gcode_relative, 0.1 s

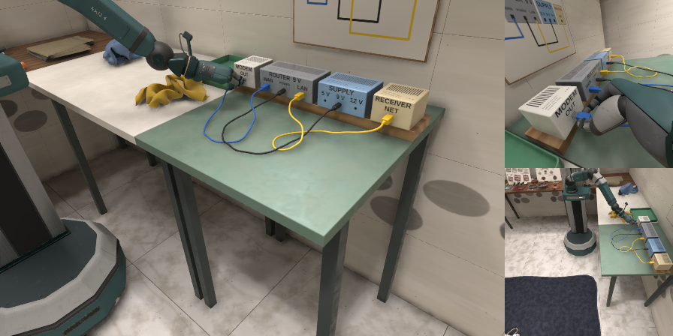R 541 638 54, -4 81 -59, 100 6 1, 5, tips 16 32 124, 16 58 125, 7 45 64. Base. Camera 1271 -49 417, -59 58 -56, 73 68 -7

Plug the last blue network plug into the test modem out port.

G91 G1 X-0.1 Y0.9 Z-0.6 A2.3 B0.3 C-0.7 S0.0
